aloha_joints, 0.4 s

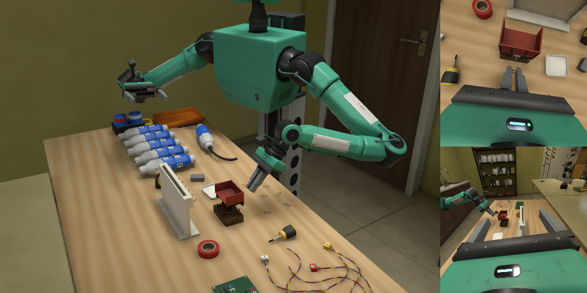R joints 41 48 -37 120 -74 35 -42, 545 -79 304, 27 96 -7, 96 -26 13, 110. L joints -5 57 1 133 -129 72 17, 484 340 91, 57 -22 -79, -35 -94 1, 9. Torso joints 610. Camera 1388 1105 814, -64 -63 -44, -70 72 -3
[-0.092, 0.990, 0.009, 2.326, -2.244, 1.254, 0.290, 0.08, 0.719, 0.833, -0.646, 2.100, -1.286, 0.619, -0.733, 1.00, 0.610]

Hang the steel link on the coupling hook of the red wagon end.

[-0.128, 0.966, -0.012, 2.302, -2.292, 1.212, 0.268, 0.06, 0.719, 0.833, -0.646, 2.100, -1.286, 0.619, -0.732, 1.00, 0.610]
